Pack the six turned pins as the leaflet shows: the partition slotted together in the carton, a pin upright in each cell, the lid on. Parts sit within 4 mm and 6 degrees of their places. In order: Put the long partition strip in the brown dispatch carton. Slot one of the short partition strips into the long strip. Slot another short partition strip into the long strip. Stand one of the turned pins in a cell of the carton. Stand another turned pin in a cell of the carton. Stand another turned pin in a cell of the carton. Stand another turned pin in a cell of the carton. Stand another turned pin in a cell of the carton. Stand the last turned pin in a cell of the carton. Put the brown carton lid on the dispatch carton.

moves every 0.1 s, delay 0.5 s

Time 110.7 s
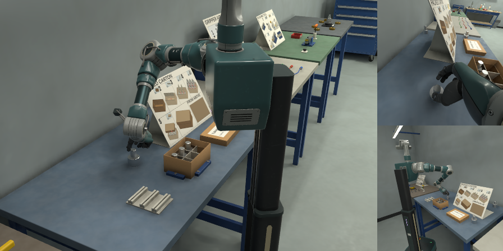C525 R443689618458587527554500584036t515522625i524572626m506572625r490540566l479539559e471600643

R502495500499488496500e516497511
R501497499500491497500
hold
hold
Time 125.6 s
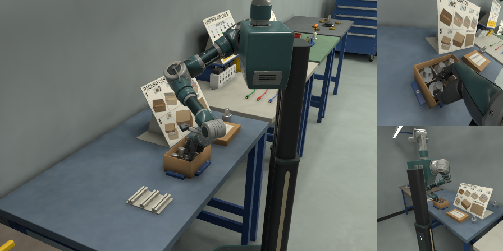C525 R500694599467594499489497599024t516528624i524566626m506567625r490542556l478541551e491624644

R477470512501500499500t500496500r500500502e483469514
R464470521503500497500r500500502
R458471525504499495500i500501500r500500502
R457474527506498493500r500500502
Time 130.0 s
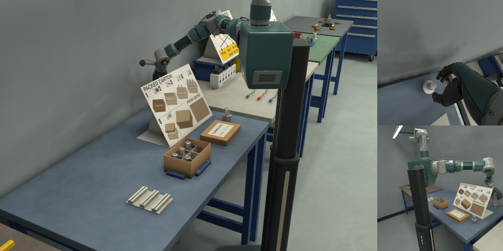C525 R462686771502599488478512597036t515521624i524572625m507572625r490540566l479539559e538590746

hold
hold
R502499497
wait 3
R500505499t500501500i500499500
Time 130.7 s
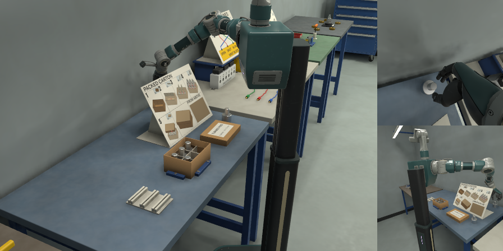C525 R462687771502599488478512597036t515521624i524572625m507572625r490540566l479539559e538590745

R499511499t500507499i499496499m500497499r500500499l500500499
R499515498t500502500i500498500m500498500r500501500l500500501
R500515499501500501500t500504500i500497500l501500500
R501513499t501514497i499493499m499493499r500501498l500500498
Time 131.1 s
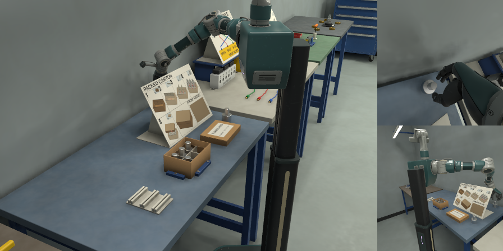C525 R462687770502599488478512597036t515521624i524572625m507572625r490540566l479539559e538590746

R501510499t500503500i500496500m500496500r500500501l501500500
R501505499t500501501i500496501m500496501l500500501
Rt500494501i501502500m500497501
Ri500502500m500496501
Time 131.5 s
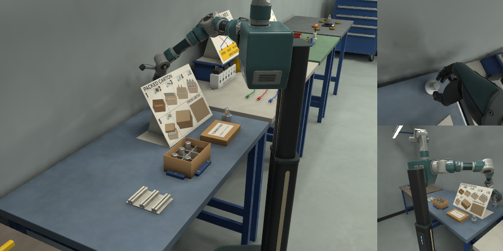C525 R461693770502599489478512597030t515525624i524569625m507570625r490540566l479539560e535592744

Rt500503499i500496499m500498499
Rt501519495i499488497m500493496r500500498l500500498
Rt503532488i498482494m499487493r500500497l501500497
R501499498t504533486i497481494m499485493
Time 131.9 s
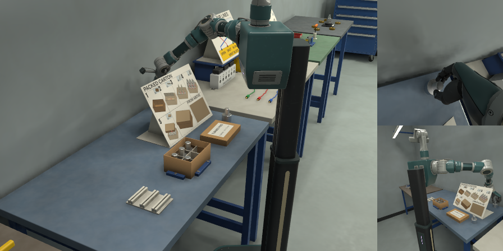C525 R461696770501599489478511597022t515528624i524565626m506565625r490540566l479539560e533594744

R501498497t503525491i497486496m499489496r500500497l501501497
R499495494t502522492i497487496m500490496r500500497
R496493488t502521492l500500498
R492493477500501500500t502520492m500491495r500500497l500500498
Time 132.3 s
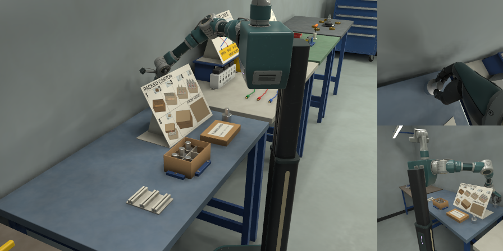C525 R461696770501599489478511597016t515531623i524563625m506562624r490540565l479539558e533594744

R488494468e484499493
R485496462500501500500t503521492r500501497l500501498
R484497462500501500500
R484498463m500491496r500501498l500501498
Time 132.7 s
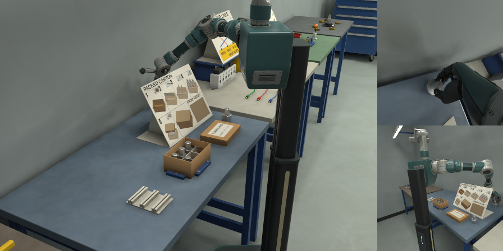C525 R460696769502599489478511597016t515532623i524564626m506562625r490540561l479540555e533594744

R484497464500502500500t502520493m500492497r500501498l500501498
R483496464
R482497463
R482497463t502519493r499501499
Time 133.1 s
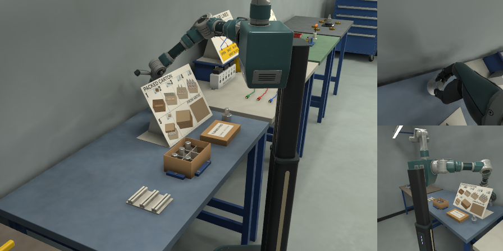C525 R454695755501599489479511597016t515532623i524564626m505562624r490541558l479540553e527593741

R482497463i498487495
R482497464t502518494m500493497e478501481
R483497464
R483496464
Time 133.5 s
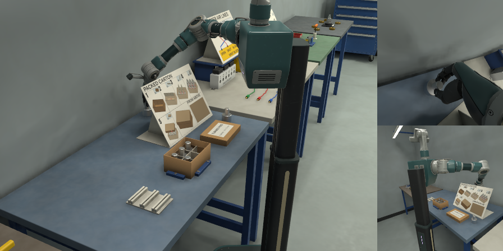C525 R446695741501599489481511598016t515532623i524564626m505562624r490542557l478541551e518595736

R482496463
R482497463t502519493
R482497463
R483497464500501500500
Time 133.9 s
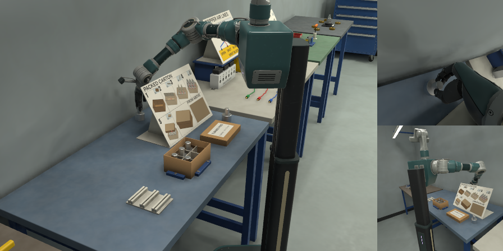C525 R438695726501599489481511598016t515532624i524563625m505562624r490542556l478542551e509596728

R482496464
R482497464500502501500t503520493i498486496m500492497
R483497463
R484497463500502500500
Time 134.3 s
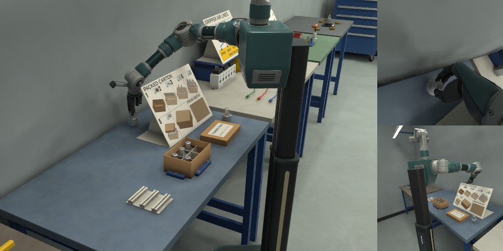C525 R430695712502599489481511598016t515532624i524563625m505562624r490543556l478542551e500598720

R486496462500503500500
R488497462500506501500t502518494i497487495m501493497
R490497462500508501500t502517494m501494497
R494499468500508500500t502516494i497488495
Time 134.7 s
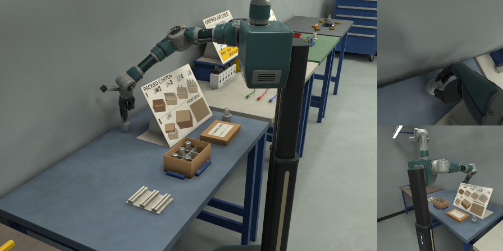C525 R422695698501599489483511598015t515532624i524563626m505562625r490543556l478542551e493601708

R497500476500506500500i498488496m500495498
R499501487
R500501495500501501500t503519493m500494497
Rt503520492i497487495m500493497
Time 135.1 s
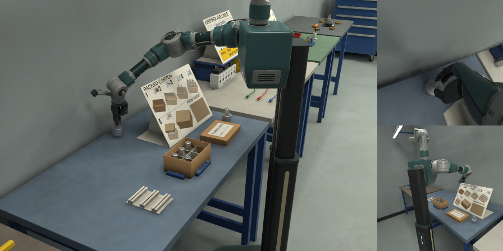C525 R416695683500599488491512599016t515532624i524563626m506562625r490542556l478542551e487604695

hold
Rt503521492
Rt503523491i498487495m500493497
Rt504525490i498486495m500492497
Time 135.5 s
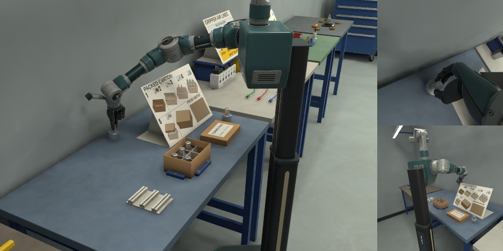C525 R415696676499599489496511599016t515531624i524563625m506562624r490542556l478542551e485607687

Rt504526490
R502500499i497485495
R502501499
Rt502518494i498490497m500494498
Rt501506499i499497499m500498500
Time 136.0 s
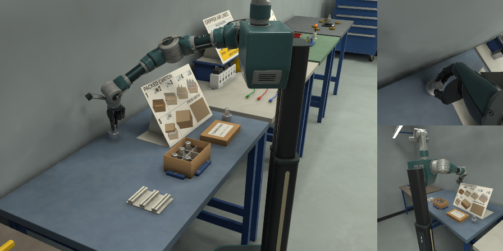C525 R415696676499599489496511599016t515531623i524562625m506561624r490543556l478542551e485607687

Rt500499500i500501500m500501500
R501501500i500502500m500502500
Rt500499499i500502500m500503500
Rt500499500i500503500m500503500
R502499499t500495500i500506500m500507500r500499502l500499501
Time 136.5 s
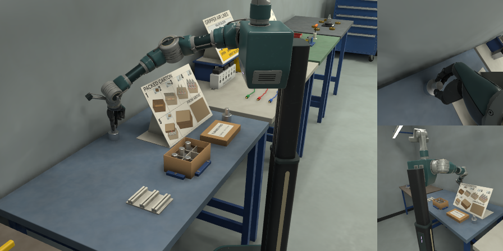C525 R415696676499599489496511599016t515531624i524562625m506561624r490543556l478542551e485607687

Rt501494500i500506500m500507501r500499504l500499503
Ri500505500m500506501
Rt500498500r500499506l501498506
R502498499500501500500l501500503
